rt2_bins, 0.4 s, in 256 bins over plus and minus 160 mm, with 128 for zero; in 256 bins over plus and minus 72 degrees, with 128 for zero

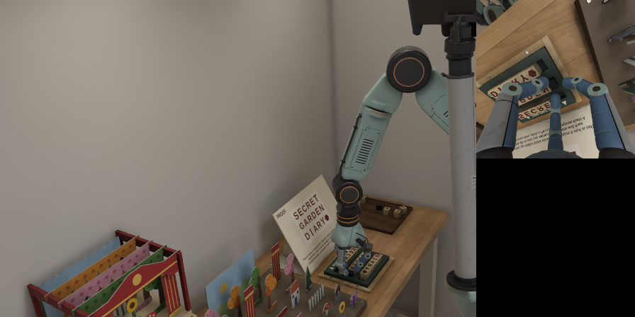R 232 311 48, 0 0 -100, 49 87 0, 26, tips 0 -21 147, 18 11 146, -18 10 146. Base. Camera -821 1017 943, 86 -33 -39, -40 -91 -10

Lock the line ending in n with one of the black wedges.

0 127 129 119 128 128 128 207 128 128 128 128 128 128 128 128 128 128 128 128
